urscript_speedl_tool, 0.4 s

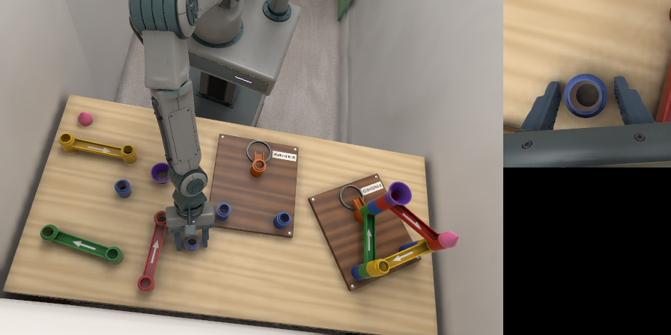R 16 984 172, 9 86 -50, -98 0 -17, 56. Base. Camera 1769, 16 92 37, 99 -17 0

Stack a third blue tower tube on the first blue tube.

speedl(in_tool([0.000, 0.000, 0.001, 0.00, 0.00, 0.00]), a=5)
rq_move(183)
set_base([0.000, 0.000, 0.000])
